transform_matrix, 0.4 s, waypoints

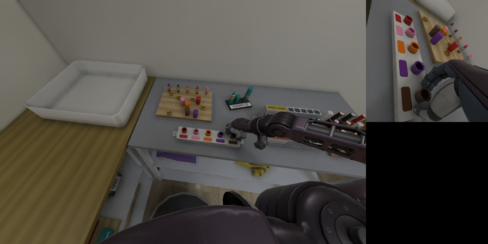R 339 -302 31, 0 2 -100, 88 47 1, 32, tips 12 16 104, 20 61 105, 5 60 105, -8 34 50, -18 34 45. Head -14 54. Camera 120 -21 527, 56 -14 -81, -25 -97 0
matrix: -0.467 0.884 0.001 0.339 0.884 0.466 0.022 -0.302 0.019 0.011 -1.000 0.031; gripper: 0.032; thumb: 0.012 0.016 0.104; index: 0.020 0.061 0.105; middle: 0.005 0.060 0.105; ring: -0.008 0.034 0.050; little: -0.018 0.034 0.045
head: -0.250 0.950

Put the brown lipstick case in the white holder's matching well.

matrix: -0.467 0.884 0.001 0.343 0.884 0.466 0.022 -0.302 0.019 0.011 -1.000 0.046; gripper: 0.033; thumb: 0.013 0.016 0.104; index: 0.020 0.060 0.105; ring: -0.008 0.034 0.055; little: -0.017 0.033 0.049
